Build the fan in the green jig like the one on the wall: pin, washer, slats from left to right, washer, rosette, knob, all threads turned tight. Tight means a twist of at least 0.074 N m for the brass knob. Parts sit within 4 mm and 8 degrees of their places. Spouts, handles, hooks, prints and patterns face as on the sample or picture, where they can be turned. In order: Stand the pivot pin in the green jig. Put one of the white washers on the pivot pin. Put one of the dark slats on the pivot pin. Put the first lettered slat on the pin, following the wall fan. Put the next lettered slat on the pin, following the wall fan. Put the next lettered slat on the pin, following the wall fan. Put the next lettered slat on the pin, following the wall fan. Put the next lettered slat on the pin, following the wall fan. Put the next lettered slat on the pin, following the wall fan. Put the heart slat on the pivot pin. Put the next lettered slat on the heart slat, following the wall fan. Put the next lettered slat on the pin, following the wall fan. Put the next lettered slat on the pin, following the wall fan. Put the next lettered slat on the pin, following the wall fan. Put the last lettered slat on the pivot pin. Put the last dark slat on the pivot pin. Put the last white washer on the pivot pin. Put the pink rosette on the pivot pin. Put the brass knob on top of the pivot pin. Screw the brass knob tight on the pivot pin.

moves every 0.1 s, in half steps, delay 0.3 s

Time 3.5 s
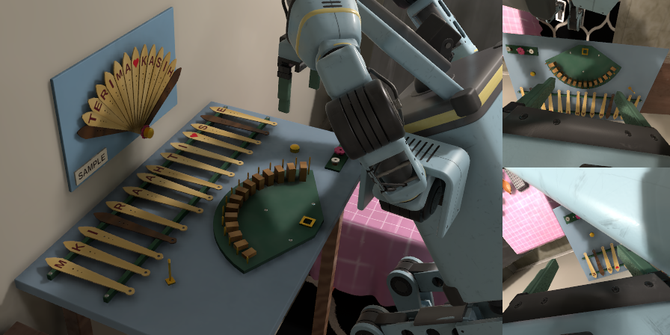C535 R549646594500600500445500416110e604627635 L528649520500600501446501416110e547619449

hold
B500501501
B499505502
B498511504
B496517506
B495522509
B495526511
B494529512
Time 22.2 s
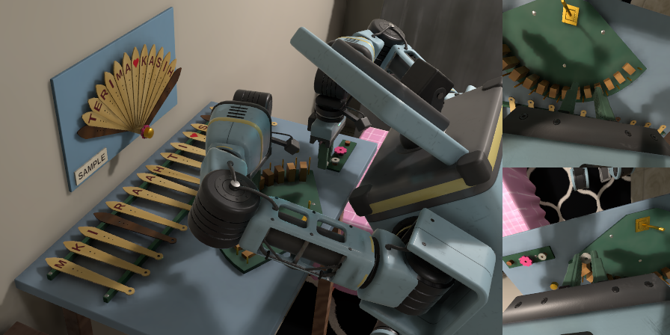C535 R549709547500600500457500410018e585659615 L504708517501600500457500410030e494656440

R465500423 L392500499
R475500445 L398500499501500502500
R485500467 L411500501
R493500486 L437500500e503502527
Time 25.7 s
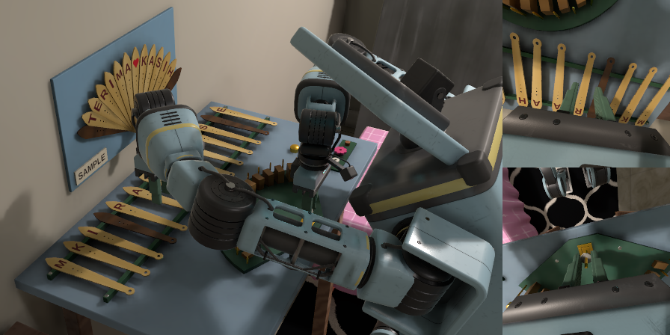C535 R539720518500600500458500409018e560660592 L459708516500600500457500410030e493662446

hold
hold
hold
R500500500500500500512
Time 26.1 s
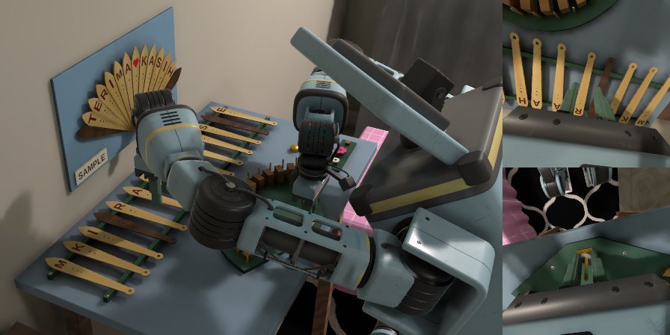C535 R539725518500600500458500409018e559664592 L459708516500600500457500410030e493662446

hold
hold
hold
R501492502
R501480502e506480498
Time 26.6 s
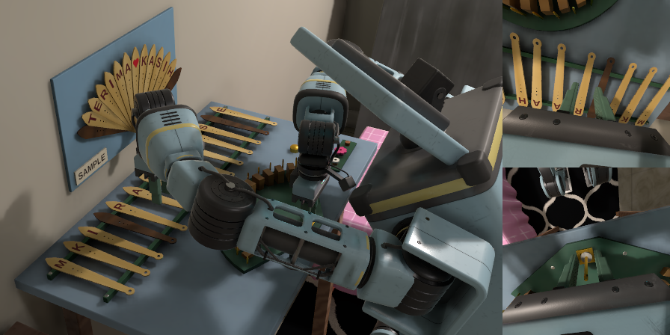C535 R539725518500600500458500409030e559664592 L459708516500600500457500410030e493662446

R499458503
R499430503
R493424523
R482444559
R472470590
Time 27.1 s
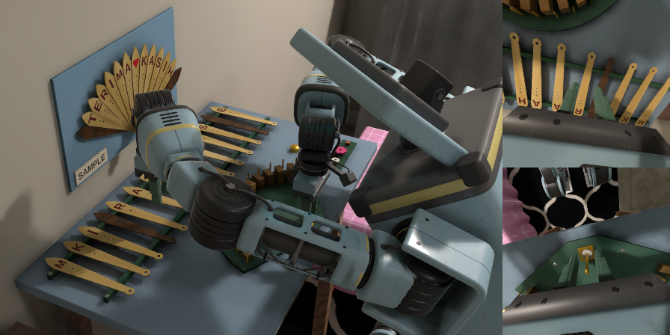C535 R539720518500600500458500409030e560660592 L459709516501600500457500410030e493662446

R467490602e550510559
R467498606
R467500606
R467502606
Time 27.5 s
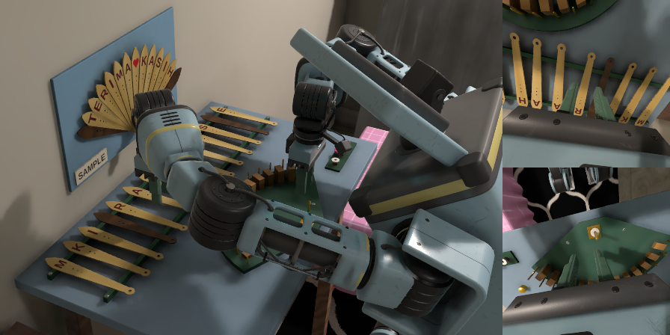C535 R535708529500600500458500409030e567657600 L459708516500600500457500410030e493662446

R467500606
R468500604
R466500605e531506521
R466500605
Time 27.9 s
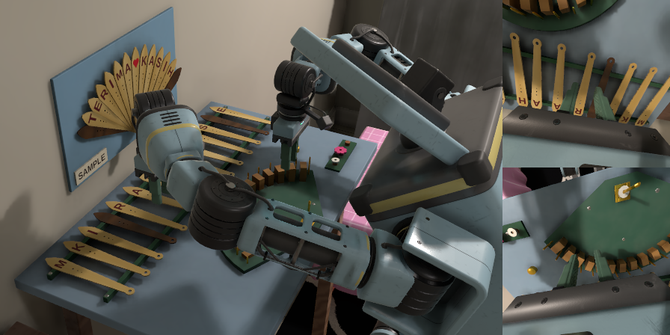C535 R528708552500600499458499409030e578661611 L459709516500600500457500410030e493662446

R467500606
R467502606
R467500606
R467508602
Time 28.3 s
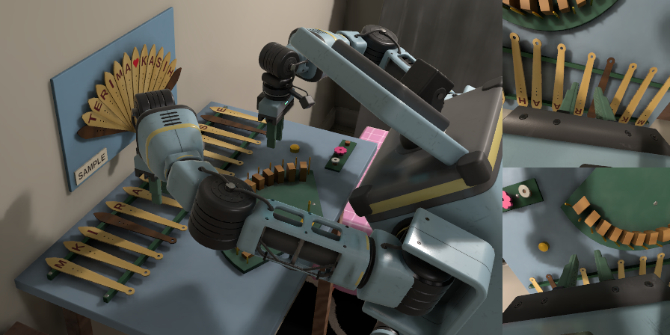C535 R520708574500600499458499409030e585664616 L459709516500600500457500410030e493662446

R467520602
R468536593502502499500
R474550579
R480552558
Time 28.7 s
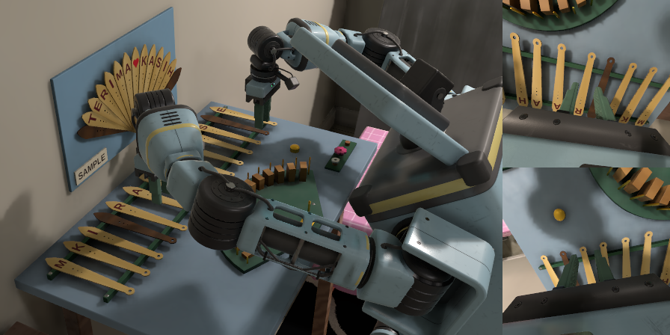C535 R513708597500600499458499409030e587667618 L459708516500600500457500410030e493662446

R486538534
R493522515
hold
hold
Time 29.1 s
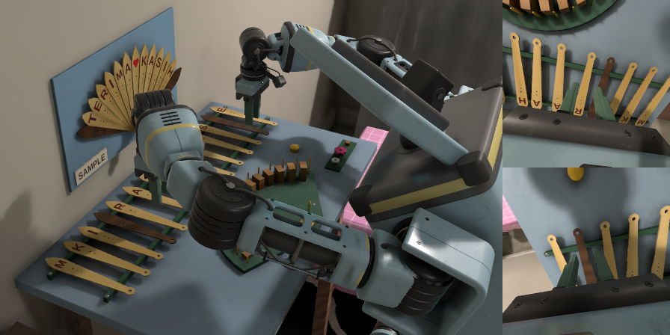C535 R507718614501600500457500410030e584671618 L459708516500600500457500410030e493662446

hold
hold
hold
hold
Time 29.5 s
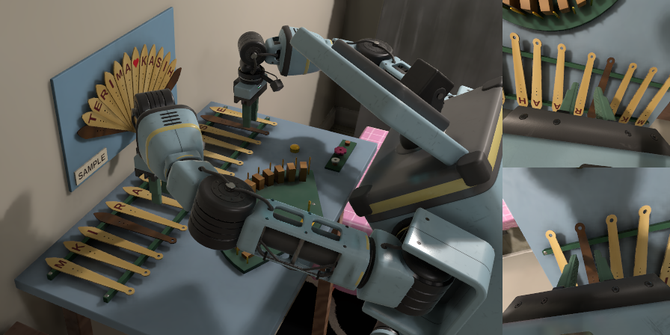C535 R506721616500600500457500410030e583673617 L459708516500600500457500410030e493662446

hold
R500504500
R500510500
R500520500500498500500e503502501
R500524500
R499518498
R500514500
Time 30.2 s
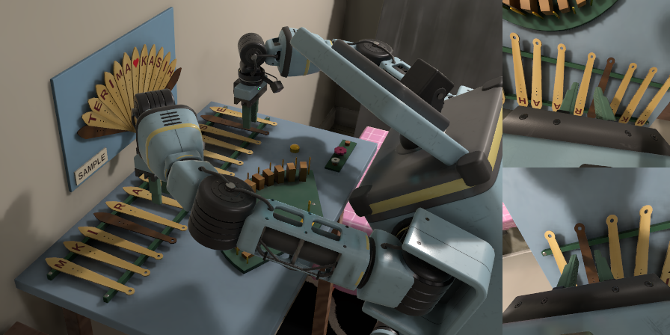C535 R506722616500600500457500410030e583673617 L459708516500600500457500410030e493662446

hold
hold
R499500498500500500484
hold
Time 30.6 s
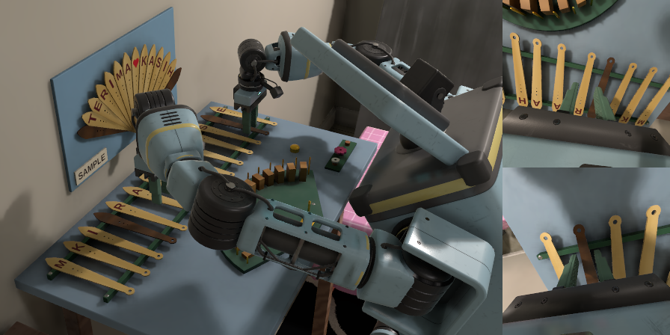C535 R506726616500600500458500409030e584674618 L459708516500600500457500410030e493662446

hold
hold
hold
R500500500500500500493
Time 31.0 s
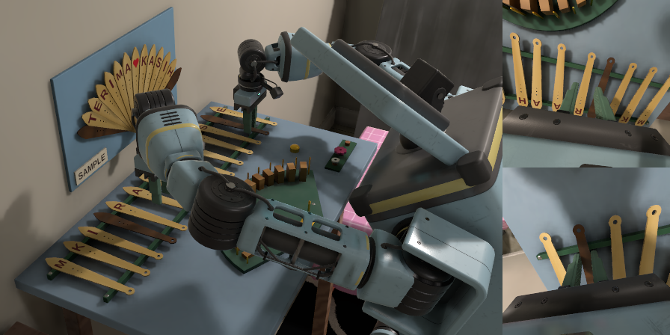C535 R506726616500600500458500409018e584674618 L459708516500600500457500410030e493662446

R500500500500500500504
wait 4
R500488500
R501470497
R501446485500496500500
R506430468500490500500
R511434439500482500500
R516450416500476500500
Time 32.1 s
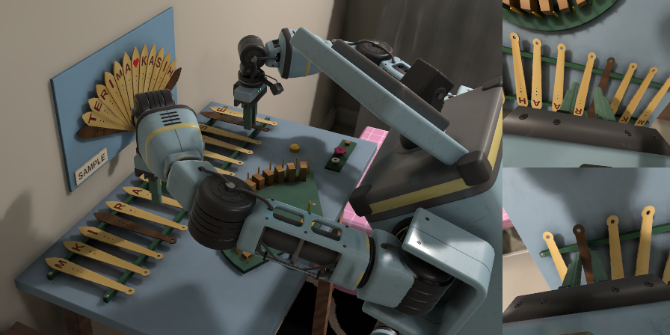C535 R507722616500600500458500409018e584673618 L459708516500600500457500410030e493662446

R517474401499470498500
R518490392499468498500e496486493
R518500390500468500500
R519500390498466501500
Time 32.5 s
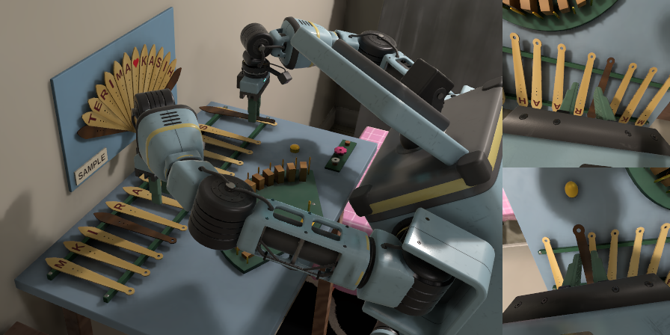C535 R509709601499600501472500404018e584667617 L459708516500600500457500410030e493662446

R520502392497468499500
R518500390497468499500
R518498390500468500500
R518500392500468500500e461490467
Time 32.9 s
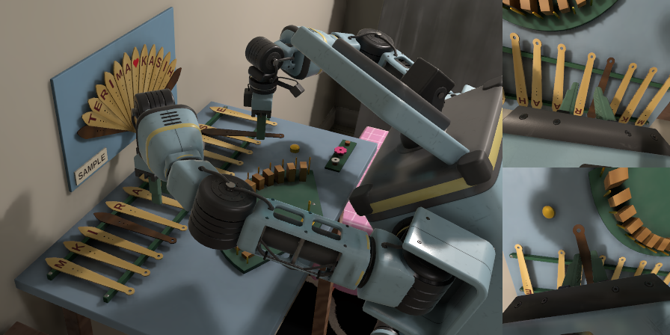C535 R514709578500600501496500400018e582665615 L459708516500600500457500410030e493662446

R518500392500466500500e459484461
R520500392499466498500
R518498392498468501500
R518500392498468501500
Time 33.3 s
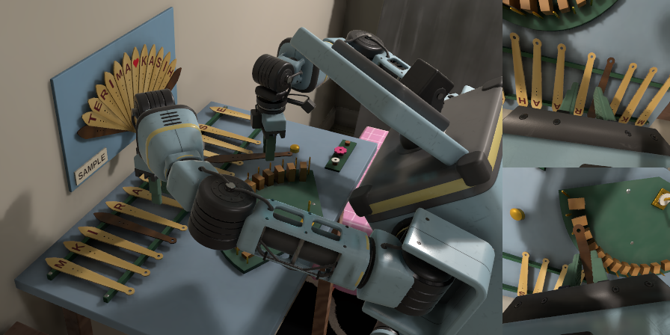C535 R518709555500600501520501402018e574664609 L459709516500600500457500410030e493662446

R520500392500468500500
R520500392499468498500e451492432
R518500397500470500500e458490434
R514500411498474501500e466490438
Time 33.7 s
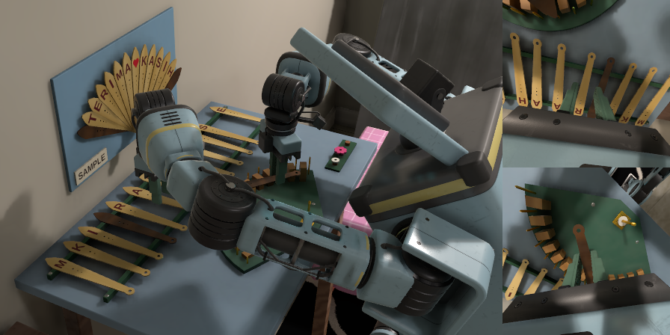C535 R522709531500600500544500410018e564662598 L459708516500600500457500410030e493662446

R510500437498480501500
R506498462500488500500
R502500482
hold
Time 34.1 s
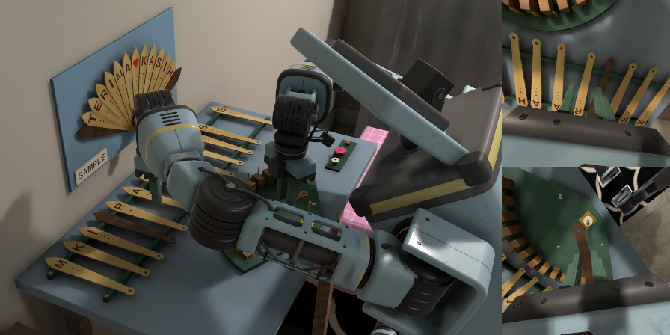C535 R526709511500600500562500421018e555660584 L459709516500600500457500410030e493662446

R500500500498500501500
hold
hold
hold
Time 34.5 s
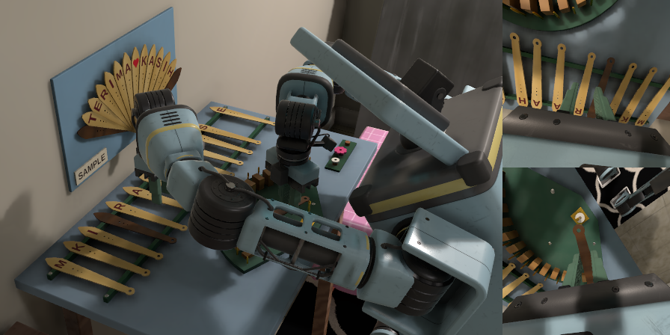C535 R527709507500600500564500423018e553660580 L459708516500600500457500410030e493662446

hold
R507502508
R515506512
R515510512
R509516508
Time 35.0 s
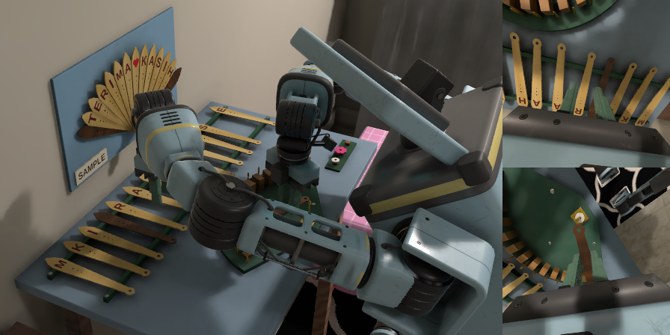C535 R527709507500600500564500424018e553660580 L459708516500600500457500410030e493662446

R503524503
R503534501
R500546500
R500554500
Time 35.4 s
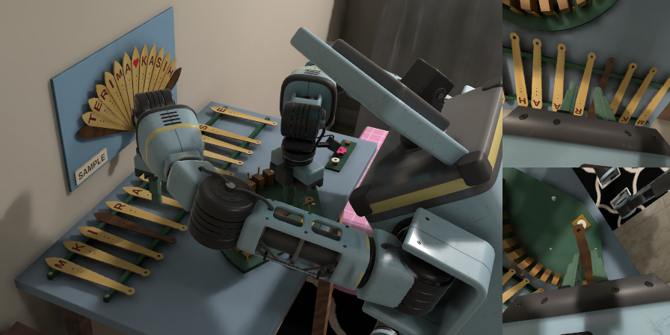C535 R529711510500600500564500423018e554661583 L459708516500600500457500410030e493662446

R500544500
R500528500
R500512500
hold
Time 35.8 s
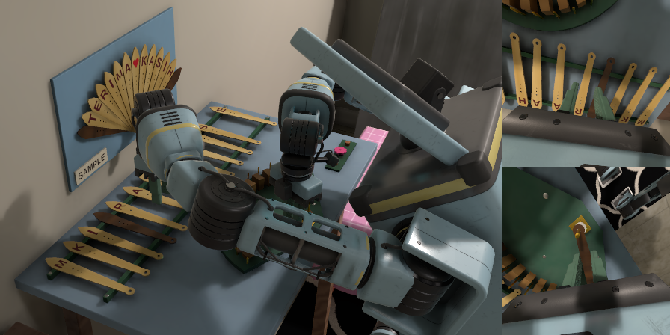C535 R530721510500600500564500423018e553667584 L459708516500600500457500410030e493662446

hold
R500500500500500500511
hold
hold
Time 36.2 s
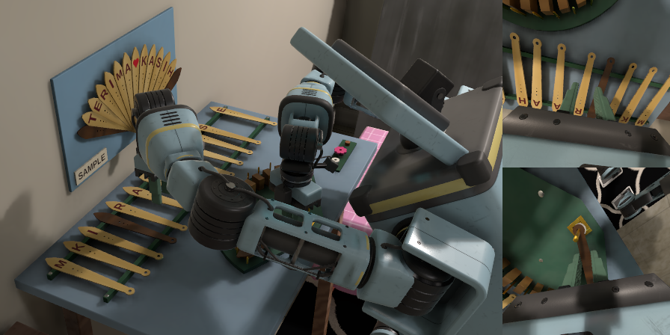C535 R530724510500600500564500423018e553669584 L459708516500600500457500410030e493662446

hold
R500498500
R500488500
R499474503500502500500
R493450511500506500500e510468503 Le500500500
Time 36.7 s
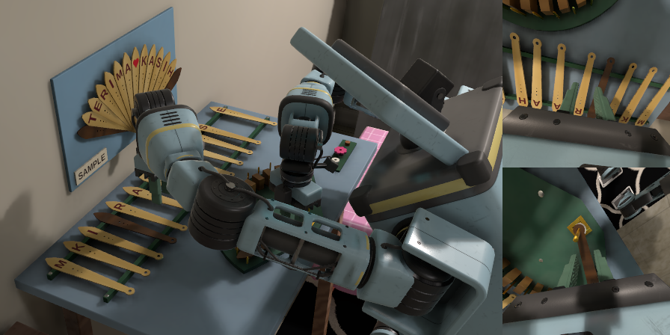C535 R530724510500600500564500423029e553669584 L459708516500600500457500410030e493662446

R484434520500512500500
R469440538500522500500
R455456555500532500500
R450478564500536500500
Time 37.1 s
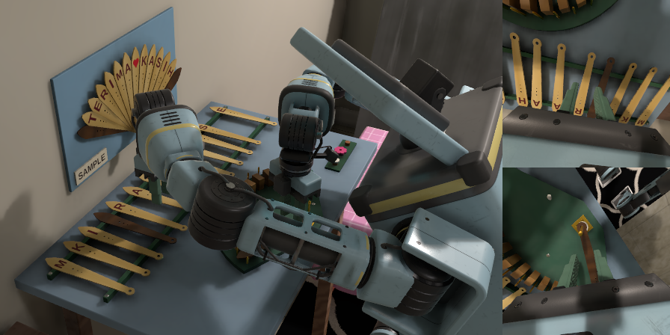C535 R528716511500600500562500422029e554665584 L459708516500600500457500410030e493662446

R449492566500538500500
R450500564502536499500e513498519
R448502564502536499500e511496515
R448500564500536500500
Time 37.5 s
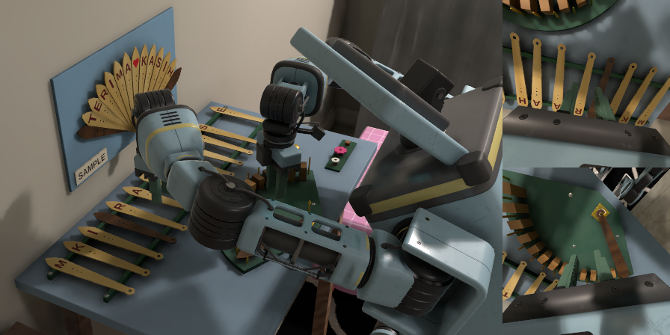C535 R519708523500600500542500409029e558661589 L459708516500600500457500410030e493662446

R449500566500538500500
R448500564501538502500 L500498500
R450502564501536502500
R450502564500536500500
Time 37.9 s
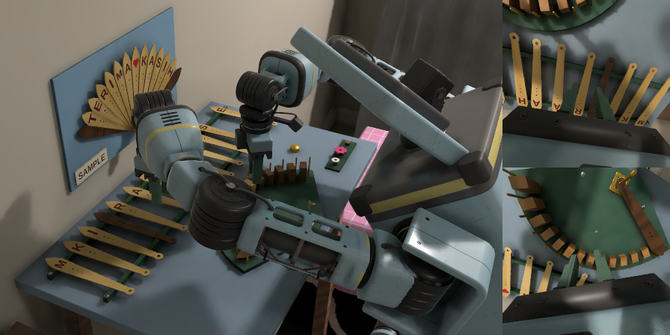C535 R508708537500600500516500401029e560661592 L459709516500600500457500410030e493662446

R450504564500536500500
R449516562500536500500
R449530562501536502500
R454544558501532502500
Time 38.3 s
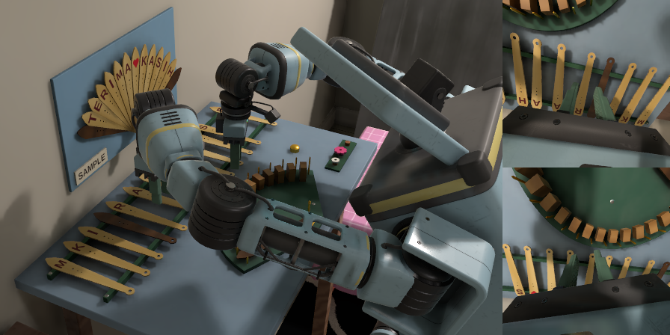C535 R496708550500600500488500401029e560663593 L459708516500600500457500410030e493662446

R461550547500526500500
R473542532502518499500
R485530518503510501500
R494514506501504502500
